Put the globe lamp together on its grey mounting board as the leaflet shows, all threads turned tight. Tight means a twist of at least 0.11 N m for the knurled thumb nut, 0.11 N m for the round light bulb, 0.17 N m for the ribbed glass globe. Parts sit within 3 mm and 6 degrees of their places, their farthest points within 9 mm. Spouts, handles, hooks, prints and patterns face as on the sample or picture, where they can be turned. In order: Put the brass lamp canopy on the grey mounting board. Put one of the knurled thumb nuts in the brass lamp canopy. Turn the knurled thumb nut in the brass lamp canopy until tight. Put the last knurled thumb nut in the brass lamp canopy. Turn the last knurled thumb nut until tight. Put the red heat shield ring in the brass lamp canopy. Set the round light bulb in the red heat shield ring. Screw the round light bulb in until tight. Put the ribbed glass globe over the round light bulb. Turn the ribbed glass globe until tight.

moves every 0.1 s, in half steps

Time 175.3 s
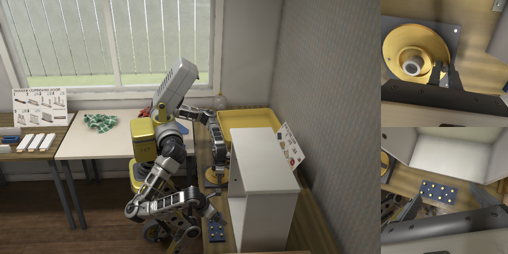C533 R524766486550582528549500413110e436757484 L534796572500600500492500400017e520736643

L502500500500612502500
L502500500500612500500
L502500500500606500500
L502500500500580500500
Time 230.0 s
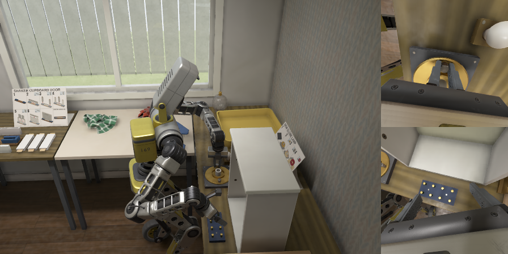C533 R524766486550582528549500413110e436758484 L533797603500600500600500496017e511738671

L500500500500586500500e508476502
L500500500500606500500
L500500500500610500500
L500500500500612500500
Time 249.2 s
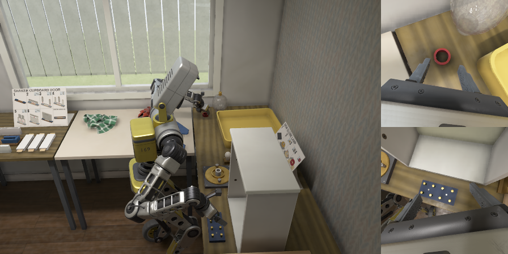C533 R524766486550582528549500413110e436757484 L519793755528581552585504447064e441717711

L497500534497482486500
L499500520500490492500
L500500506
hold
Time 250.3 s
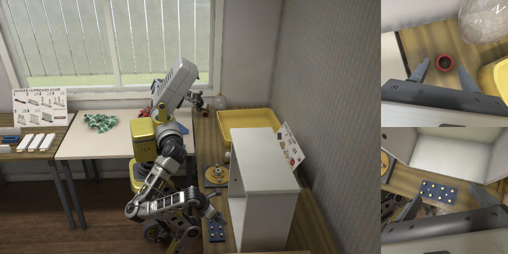C533 R524766486550582528549500413110e436757484 L519793759529580553588500452064e442717711

L504510504
L508518510
L511526516
L513528518
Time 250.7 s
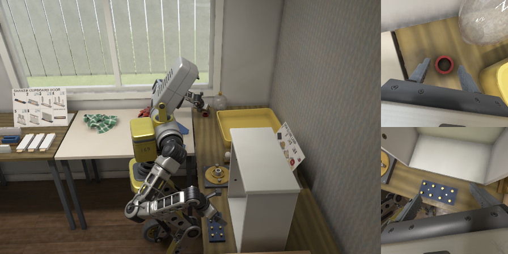C533 R524766486550582528549500413110e436757484 L521797761529580553588500452064e445718711

L511524514
L508514508
L502506504
hold
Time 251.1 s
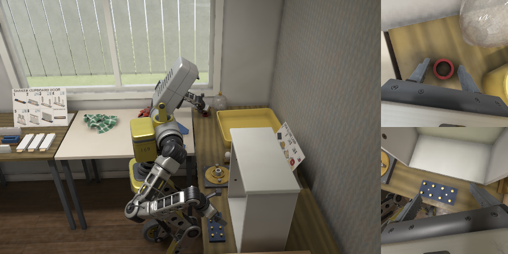C533 R524766486550582528549500413110e436757484 L522800763529580553588500452064e449720711

hold
L500500500500500500479
hold
hold
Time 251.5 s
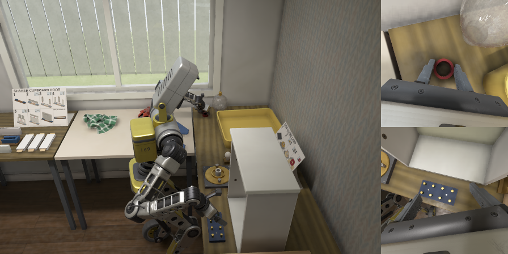C533 R524766486550582528549500413110e436757484 L522800763529580553588500452045e449720711

hold
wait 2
L500486500
L500472496498502502500
L503466478496512504500
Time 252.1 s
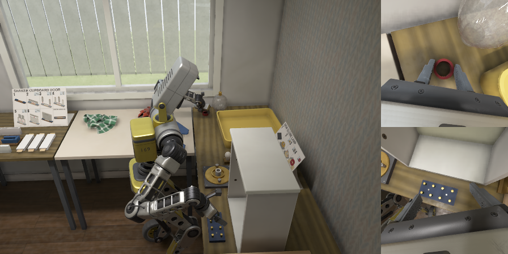C533 R524766486550582528549500413110e436757484 L522797762529580552587500451045e447719711

L504470456496522506500
L505476432494528508500
L507480414492532510500
L508482400492534510500
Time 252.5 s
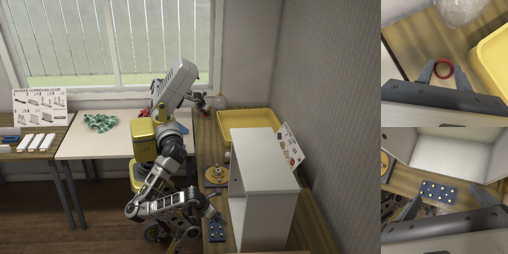C533 R524766486550582528549500413110e436757484 L524792746534584542574503433045e441717711

L508484392494532508500
L508484390494530506500
L508486390494530504500
L508486392494528504500
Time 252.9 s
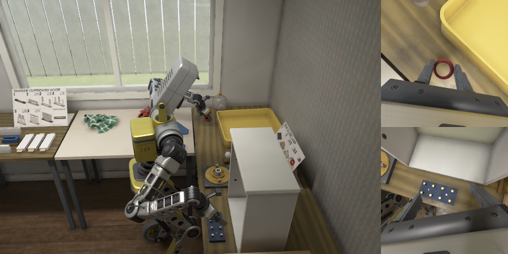C533 R524766486550582528549500413110e436757484 L526788722539587530557503418045e437716710

L506488390496526504500
L508488390496526502500
L508488390496526502500
L508488390496526502500
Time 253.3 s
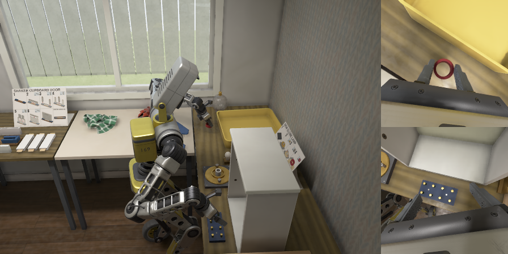C533 R524766486550582528549500413110e436757484 L527785699542589520540502408045e439716711

L508490390496524502500
L508492390496524500500e544500504
L508490390496524500500e552496504
L508490392496524500500e558502500
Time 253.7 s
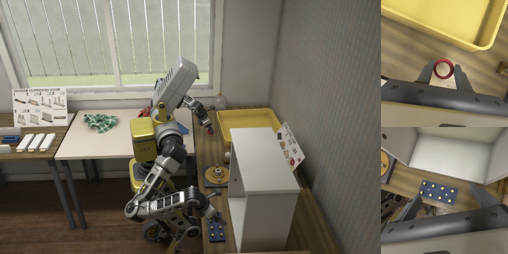C533 R524766486550582528549500413110e436757485 L529783675544589511523500403045e448716711

L508492392498524500500e564508500
L506492390498526498500e576506491
L508492390498526498500e580508489
L508492390498524498500e587514481
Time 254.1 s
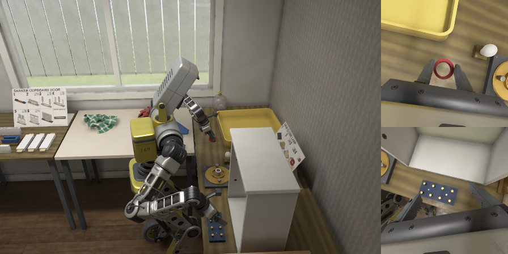C533 R524766486550582528549500413110e436757484 L531781651546589501505499400045e463718710

L508494390496524498500e593512471
L508494388496526496500e593512465
L506494390498528496500e592514455
L506496390498528494500e590512449
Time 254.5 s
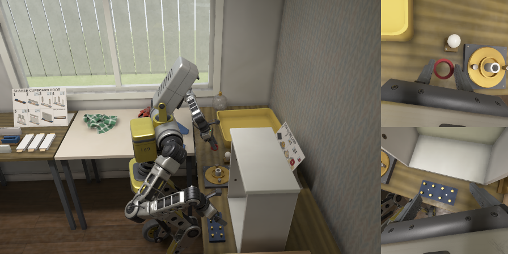C533 R524766486550582528549500413110e436757484 L532780627547588490485497401045e484721702

L508496390498528494500
L508498388498530492500
L506498388498532490500
L506500394498534490500e560516436
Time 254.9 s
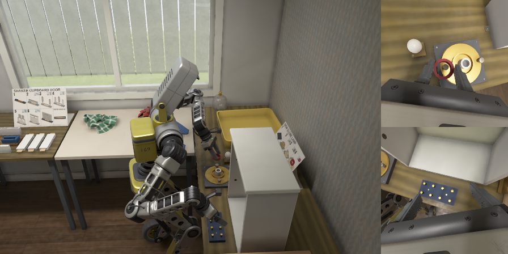C533 R524766486550582528549500413110e436757484 L534780603549584478463498407045e502725688

L506502404498534488500e548510442
L505506420498532488500e534510453
L504508438498528490500e521512469
L501514464498518494500e509512484
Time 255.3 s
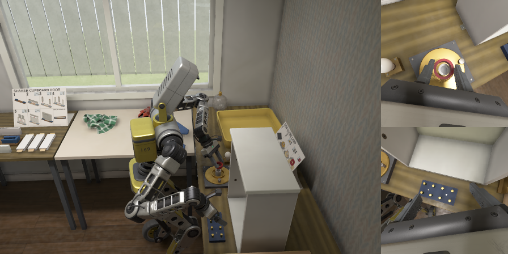C533 R524766486550582528549500413110e436757484 L535781587549580466443500418045e510727678

L499522486e502512494
L500516498498502498500
hold
hold
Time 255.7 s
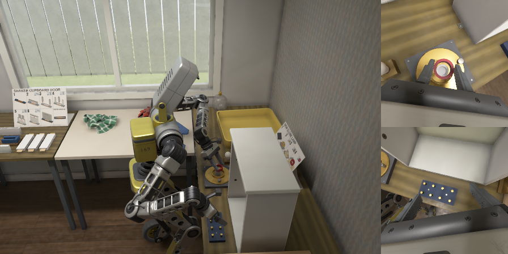C533 R524766486550582528549500413110e436757484 L535784586549579465442500419045e510729677

hold
L498510502
L496518502
L498524502
L500524500
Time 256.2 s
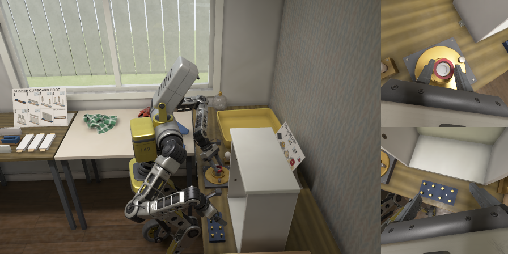C533 R524766486550582528549500413110e436757484 L535787587549579465442500418045e509731677

L500526500
L498526500
L500524500
L500522500
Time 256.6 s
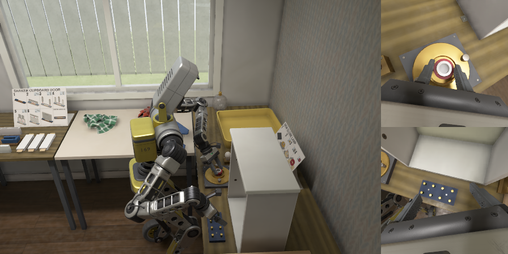C533 R524766486550582528549500413110e436757484 L535792587549579465442500418045e508735677

L500512500
hold
hold
L500502500500500500509
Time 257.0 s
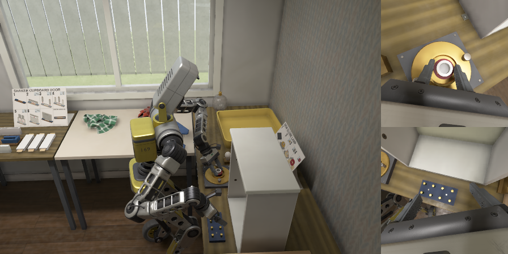C533 R524766486550582528549500413110e436757484 L535794587550579465442500418045e508736677

hold
hold
L500504500500500502500
L498496502
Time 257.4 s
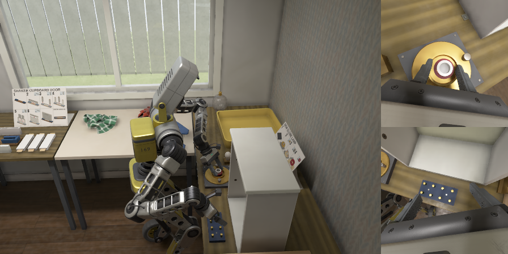C533 R524766486550582528549500413110e436757485 L535794587550579465442500418054e508736677

L494482504e504482504
L494466512502498506500e506466508
L501458526507492514500e506454512
L512462542509486522500e503448514
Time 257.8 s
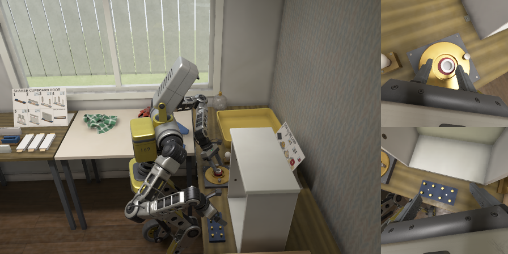C533 R524766486550582528549500413110e436757484 L534787591545584469446498416054e509730679

L520472551511484528500
L526480559513482530503
L530484561515482529500
L534486565515482531500
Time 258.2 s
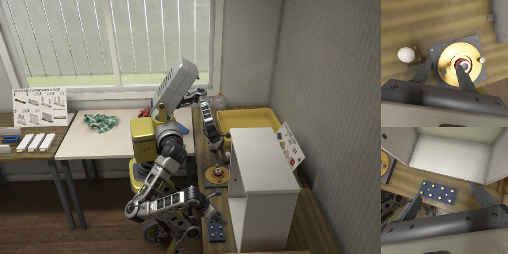C533 R524766486550582528549500413110e436757484 L540782604529594483458497409057e508720682

L536488567515482531500
L538490567513480530500
L536494567515482529500
L530496559513484528500
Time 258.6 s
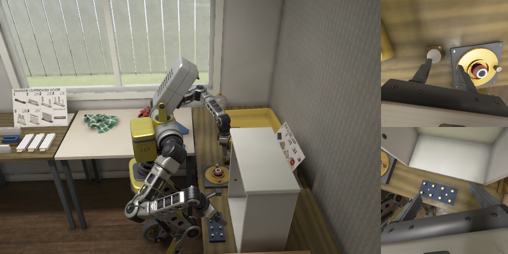C533 R524766486550582528549500413110e436757484 L548781618508600496471498404057e508715683

L524496543511488522500
L515498527509492514500
L506500512
hold
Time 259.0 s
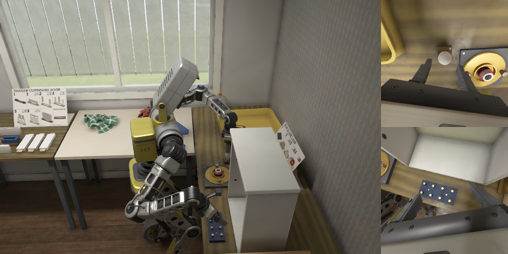C533 R524766486550582528549500413110e436757484 L550780623499600500476500403057e509714681

hold
L500518500
L500538500
L500554500
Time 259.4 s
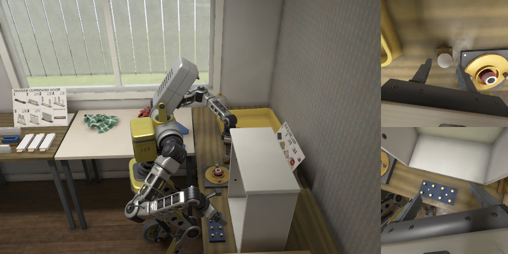C533 R524766486550582528549500413110e436757484 L550785623500600500476500403057e509716681

L500558498
L500546498
L500530500
L500514500
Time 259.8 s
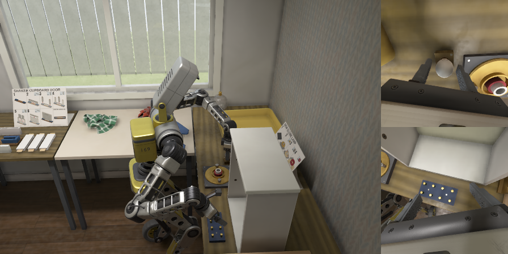C533 R524766486550582528549500413110e436757484 L550794623500600500476500403057e510721680

hold
hold
L500500500500500500478
hold
hold
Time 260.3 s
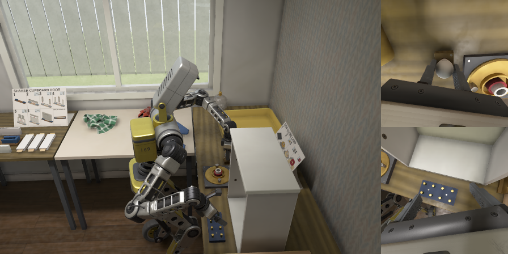C533 R524766486550582528549500413110e436757484 L550794623500600500476500403036e510722679

hold
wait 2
L500482500
L500464500
L498450496500496500500e500468504
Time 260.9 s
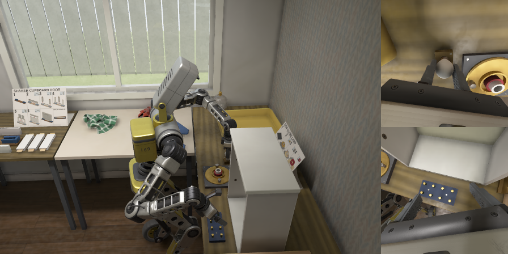C533 R524766486550582528549500413110e436757484 L550790623500600500476500403036e509720680

L494450488500490500500
L485452473500478500500
L476458455500468500500
L472464441500464500500
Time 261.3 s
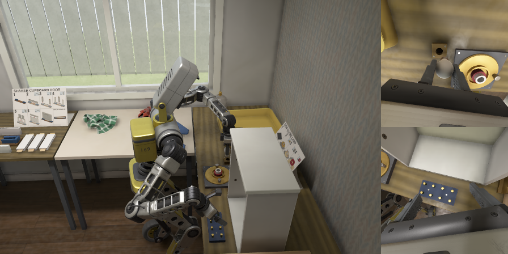C533 R524766486550582528549500413110e436757484 L547780617500600500491500400036e511714678

L467468431500462500500
L463474425500462500500
L461478423500462500500
L463486425500462500500
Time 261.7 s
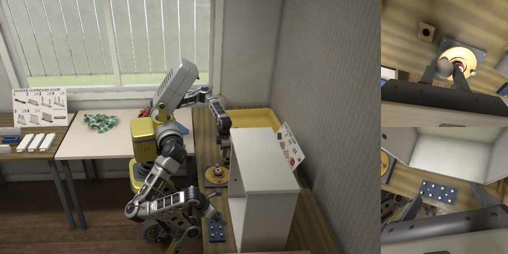C533 R524766486550582528549500413110e436757484 L540774602500600500519500402036e516712669

L467494431500462500500
L472504443498464500500
L478512457498468500500
L487522474500478500500
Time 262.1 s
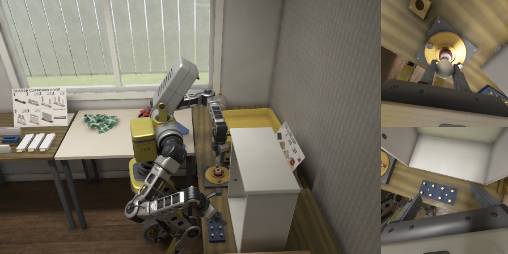C533 R524766486550582528549500413110e436757484 L534775589500600500543500410036e520712660

L496524490
L500516498
hold
hold
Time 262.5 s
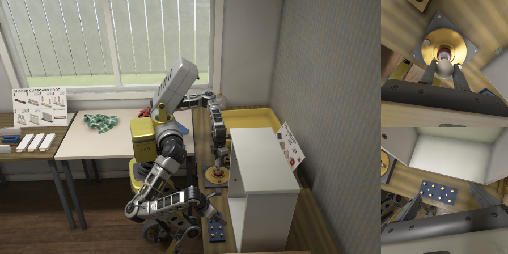C533 R524766486550582528549500413110e436757484 L533778588500600500547500412036e520714658

hold
L500510502
L498518500
L500520500
L500518500
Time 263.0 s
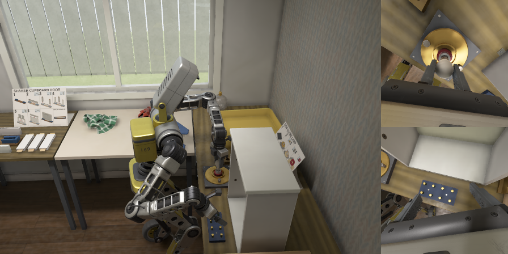C533 R524766486550582528549500413110e436757484 L533781588500600500547500412036e520716658

L500518500
L500516500
L500510500
hold
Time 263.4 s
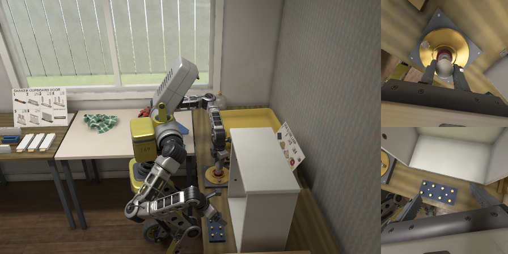C533 R524766486550582528549500413110e436757484 L533784588500600500547500412036e520717658

hold
L500506500500546500500
L500506500500592500500
L500506500500612502500
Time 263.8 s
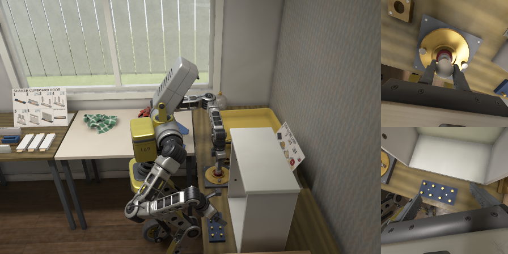C533 R524766486550582528549500413110e436757484 L533784588500600500507500400036e520717658

L500506500500614502500
L500506500500614500500e502490496
L500506500500614500500
L500506500500614500500
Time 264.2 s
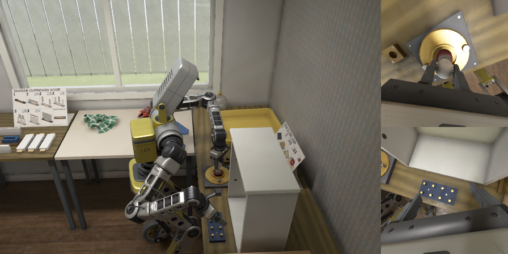C533 R524766486550582528549500413110e436758484 L533784588500600500431500428036e521715657

L500506502500614500500
L500506502500614500500
L502506502500614500500
L502506502500614500500
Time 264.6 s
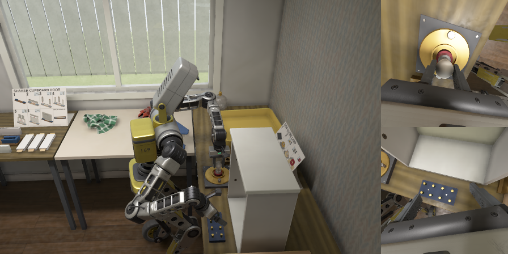C533 R524766486550582528549500413110e436758484 L533784588500600499400500503036e521715657

L502506500502614500500
L502506500502614500500
L502506500500614500500
L502506500500614500500e502494500
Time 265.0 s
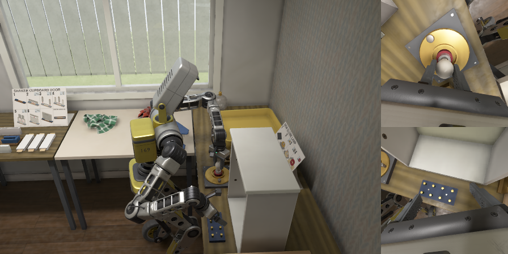C533 R524766486550582528549500413110e436758484 L533784588500600500435500576036e521714657

L502506500500612500500
L502506500500614500500
L502506500500614500500
L502506500500614500500
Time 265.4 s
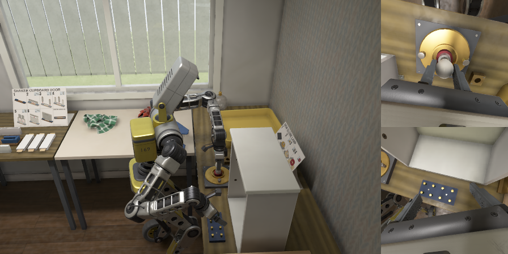C533 R524766486550582528549500413110e436757484 L533784588500600500512500599036e521713657

L502506500500614500500
L502506500500614500500
L502506500500612500500
L502506500500604500500
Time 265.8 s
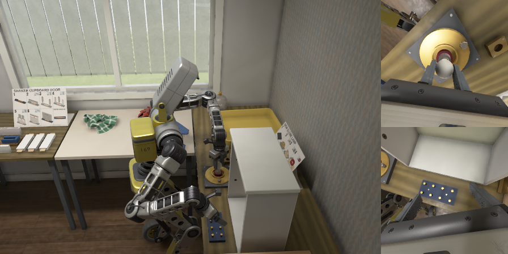C533 R524766486550582528549500413110e436757484 L533784588500600500581500559036e521713657

L502506500500588500500
L502506500500554500500
hold
L502504498500504500500
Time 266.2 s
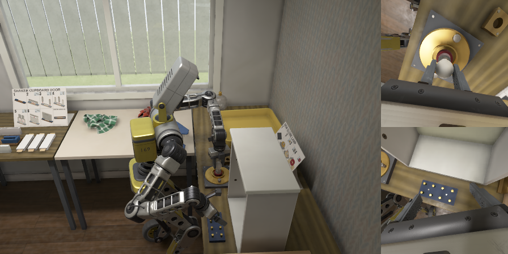C533 R524766486550582528549500413110e436757484 L533784588500600500595500530036e521713657

hold
L502504498500500500514
hold
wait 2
L500504500
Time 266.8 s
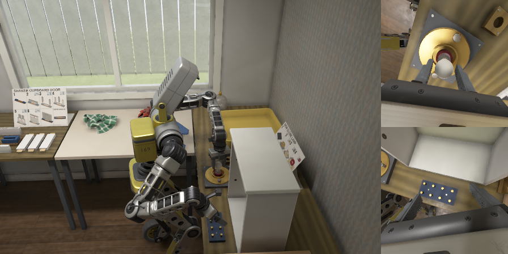C533 R524766486550582528549500413110e436757484 L533785588500600500595500530050e521713657

hold
L500500500500494500500
L500500500500454500500
L500500500500412500500
